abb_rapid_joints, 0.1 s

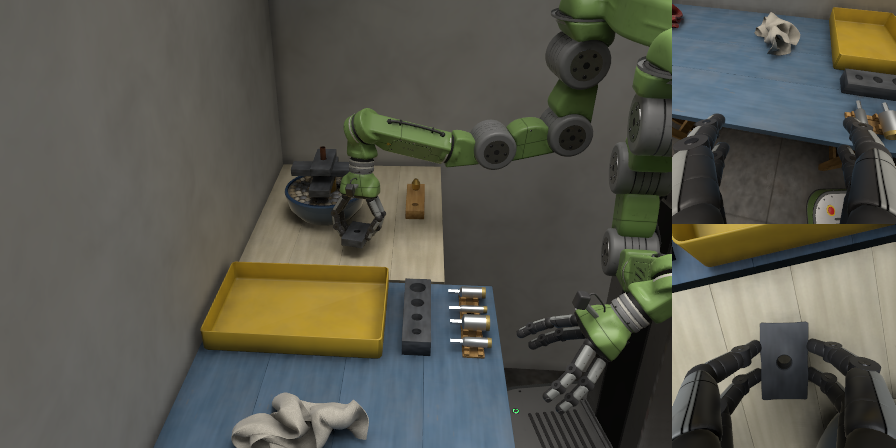R joints 2 2 67 39 57 -127 68, 585 -165 53, 10 20 -97, 92 -38 2, 48, tips 18 -31 146, 18 32 146, -18 32 146, -18 -32 146. L joints 75 -37 38 120 94 -126 77, 330 397 100, 76 -4 -65, -4 -100 1, 126, tips 18 74 147, 18 -74 147, -18 -74 147, -18 74 147. Torso joints 671. Base. Camera 696 1179 856, -4 -86 -50, -100 7 -4
T_ROB_R: MoveAbsJ [2.2,1.7,66.8,39.0,57.2,-126.8,68.1], vmax, fine, tool0;
T_ROB_R: g_MoveTo 47.8;
T_ROB_R: Set_thumb [18.4,-31.3,146.0];
T_ROB_R: Set_index [18.4,32.4,146.1];
T_ROB_R: Set_middle [-18.4,32.2,145.9];
T_ROB_R: Set_ring [-18.4,-31.6,145.8];
T_ROB_L: MoveAbsJ [75.0,-37.4,38.2,120.3,94.2,-126.3,76.9], vmax, fine, tool0;
T_ROB_L: g_MoveTo 126.1;
T_ROB_L: Set_thumb [18.4,74.0,146.6];
T_ROB_L: Set_index [18.4,-74.1,146.5];
T_ROB_L: Set_middle [-18.4,-74.1,146.5];
T_ROB_L: Set_ring [-18.4,74.1,146.5];
Set_torso [671.5];
Set_base [0.0,0.0,0.0];

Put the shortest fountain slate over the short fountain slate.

T_ROB_R: MoveAbsJ [3.0,-1.4,73.9,40.0,57.4,-128.4,76.0], vmax, fine, tool0;
T_ROB_R: g_MoveTo 32.9;
T_ROB_R: Set_thumb [18.4,-11.3,140.0];
T_ROB_R: Set_index [18.4,2.4,136.1];
T_ROB_R: Set_middle [-18.4,2.3,135.9];
T_ROB_R: Set_ring [-18.4,-3.5,136.8];
Set_base [0.1,0.1,0.0];
